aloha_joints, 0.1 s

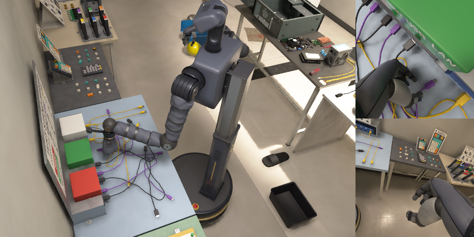R joints -16 50 40 121 84 -90 -12, 366 -398 294, -9 18 -98, 90 43 0, 16, tips 15 25 125, 15 69 126, 7 43 74, -10 40 66, -22 39 60. L joints 2 13 21 98 5 -97 113, 434 425 39, 47 -32 -82, 51 -66 55, 14, tips 15 -27 124, 15 -68 126, 6 -43 74, -10 -40 66, -22 -39 59. Torso joints 821. Base. Camera -358 1142 1423, 30 -60 -74, -87 -49 5
[0.028, 0.221, 0.368, 1.704, 0.086, -1.696, 1.973, 0.14, 0.015, -0.027, 0.124, 0.015, -0.068, 0.126, 0.006, -0.043, 0.074, -0.010, -0.040, 0.066, -0.022, -0.039, 0.059, -0.280, 0.875, 0.694, 2.112, 1.468, -1.578, -0.211, 0.17, 0.015, 0.025, 0.125, 0.015, 0.069, 0.126, 0.007, 0.043, 0.074, -0.010, 0.040, 0.066, -0.022, 0.039, 0.060, 0.821, 0.000, 0.000, 0.000]

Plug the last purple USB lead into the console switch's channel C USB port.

[0.080, 0.226, 0.276, 1.686, -0.043, -1.807, 2.032, 0.14, 0.015, -0.028, 0.124, 0.015, -0.067, 0.125, 0.006, -0.043, 0.074, -0.010, -0.040, 0.066, -0.021, -0.039, 0.059, -0.281, 0.875, 0.696, 2.114, 1.468, -1.579, -0.211, 0.16, 0.015, 0.025, 0.124, 0.015, 0.069, 0.126, 0.007, 0.043, 0.074, -0.010, 0.040, 0.066, -0.021, 0.039, 0.059, 0.821, 0.000, 0.000, 0.000]
